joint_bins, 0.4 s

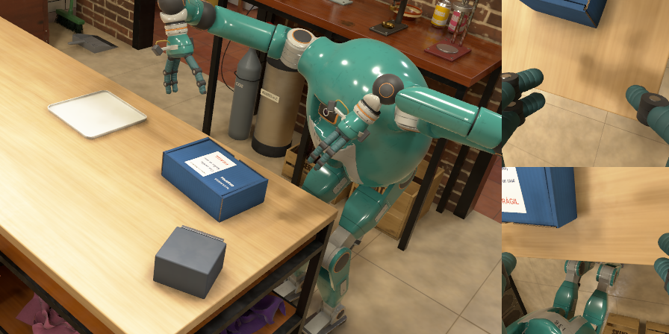R joints 111 78 -50 89 -64 97 -48, 540 -220 982, -2 40 -91, 5 -91 -40, 123, tips 0 -70 146, 12 69 147, -12 69 146. L joints 135 104 -77 138 -78 69 -95, 437 208 966, 43 -27 -86, -88 -34 -33, 70, tips 0 44 144, 12 -43 145, -12 -43 145. Torso joints 329. Base. Camera 1459 955 1716, -61 -58 -54, -75 64 15

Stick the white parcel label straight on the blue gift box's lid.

128 130 129 129 128 129 128 248 128 128 128 128 128 128 128 128 128 128 128 128 128 128 128 128 141 128 128 128 128 128 128 128 128 128 128 128 128 128
